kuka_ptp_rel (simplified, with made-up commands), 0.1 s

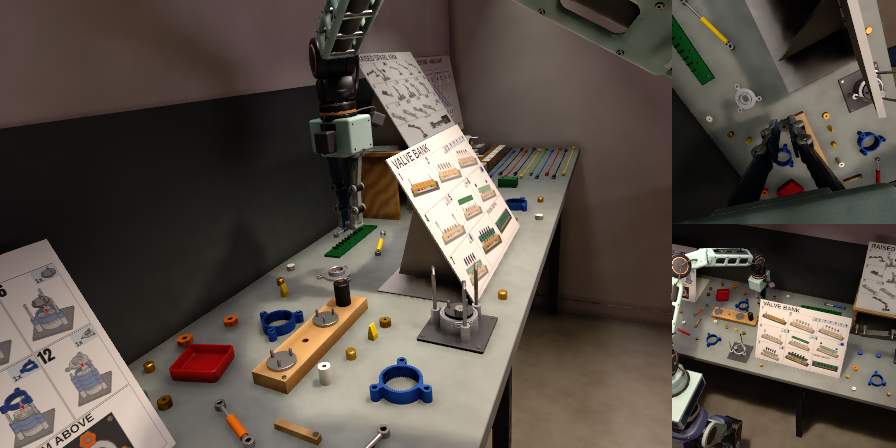R joints -9 50 -49 80 39 66 57, 573 -203 164, 0 0 -100, -98 21 0, 16. Torso joints 390. Base. Camera 181 474 411, 50 -80 -31, -86 -49 -12

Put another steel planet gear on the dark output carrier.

PTP_REL {A1 -3.51, A2 -2.28, A3 -1.18, A4 4.72, A5 -0.55, A6 -1.83, A7 2.27}
GRIP(0.0)
